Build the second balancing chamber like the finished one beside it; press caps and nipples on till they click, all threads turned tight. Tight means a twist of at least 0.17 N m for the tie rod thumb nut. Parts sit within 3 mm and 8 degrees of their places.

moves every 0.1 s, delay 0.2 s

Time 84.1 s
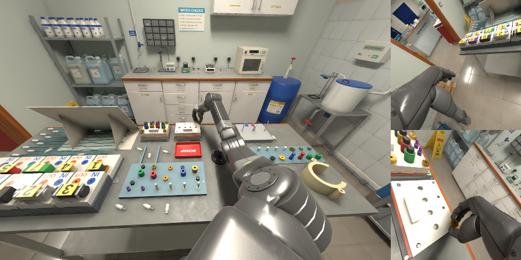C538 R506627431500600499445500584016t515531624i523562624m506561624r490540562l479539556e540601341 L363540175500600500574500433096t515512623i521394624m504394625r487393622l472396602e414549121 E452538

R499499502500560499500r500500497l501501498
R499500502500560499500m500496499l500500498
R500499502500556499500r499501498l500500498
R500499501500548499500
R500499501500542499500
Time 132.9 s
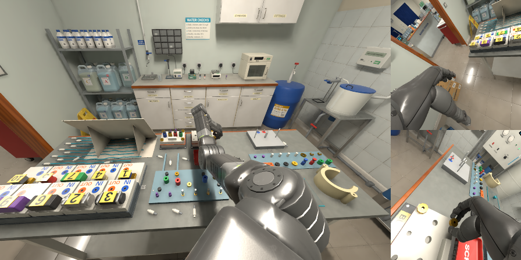C538 R531642414499600499600501500017t516531624i524563625m506563625r490543556l478542551e517607337 L361540177500600500574500433096t515512623i521394624m504394625r487393622l472396602e416545121 E452538

R501501500500445500500
R501500500500444500500r500500501l500500501
R501500500500444500500t500499500i500501500r500499502l501498503
R501500500500444500500
R501500501500445500500m500501500r501497504l501497503
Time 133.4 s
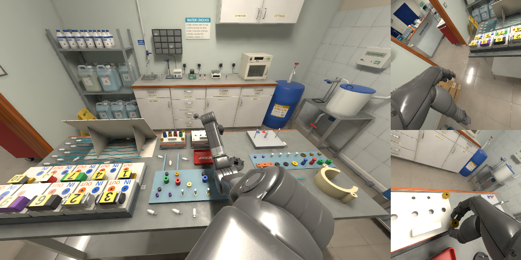C538 R531642414500600499555501583022t516528624i524565625m506565625r490543556l478542551e534623323 L361540177500600500574500433096t515512623i521394624m504394625r487393622l472396602e416545121 E452538

R501500501500445501500r500499506l501498503
R502500501500445501500i499500500r500499505l501498503
R502500501500445501500r500500504l500500502
R501500502500445501500l500500502
R500499502499444501500t499504500i500496500m500497501r500500502l500501503
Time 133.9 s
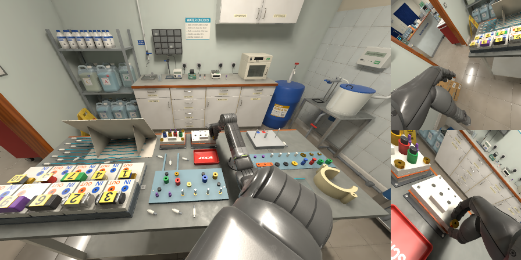C538 R531642414501600500459501591023t516528624i524566625m506566625r490540563l479538556e555620322 L361540177500600500574500433096t515512623i521394624m504394625r487393622l472396602e416545121 E452538

R501499502499446501500t499505500i500495500m500496501
R501499501499456501500t499500500m500496500
R500499501500493501500t499504499i500499500m500500499
R500500501500531500500t500509497i500499499m500499498r500501498l500500498e506526478
R500500499500551500500t500515496i499496498m500497498r500500497l501500497
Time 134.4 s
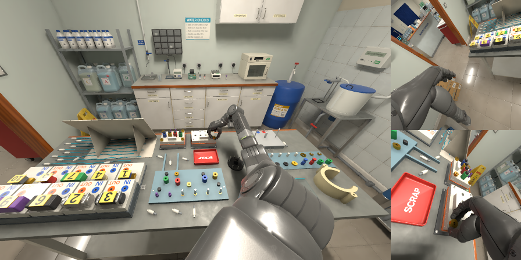C538 R531642414500600500402500521019t516529625i523562626m506563626r490540566l479539560e559602337 L361540177500600500574500433096t515512623i521394624m504394625r487393622l472396602e416545121 E452538

R500499499500557500500t501515496m500496498
R499499500500559500500t503514496i499494498m500496499r500500497l501501497e488531472
R498499502500559500500i499493498m500495499r500500497
R498499502500560500500t504512497i499492498l500500498
R499499502500559500500t505512497r500500497l500500498
